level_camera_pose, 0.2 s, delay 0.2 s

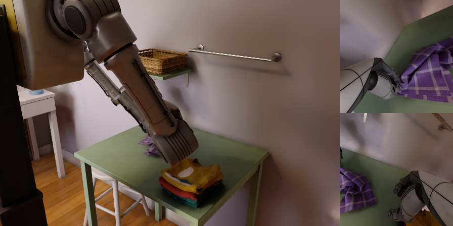R -11 488 1078, -3 100 6, 90 0 43, 42, tips 14 22 134, 25 80 135, 6 80 135, -12 80 131. L -91 621 1383, 0 100 0, -99 0 -15, 0, tips 19 -51 131, 27 -62 136, 5 -58 135, -11 -53 131. Base. Camera 662, 0 36 93, 100 0 0
R497622520497600506590500543042t500500500i500500500m500500500r500500500 L477655596500600500401500485000t500500500i500500500m500500500r500500500 B500500500

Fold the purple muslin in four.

R496623521497600506591501541043r500500501 L477655596500600500401500484000t502481490i495520492m501507496
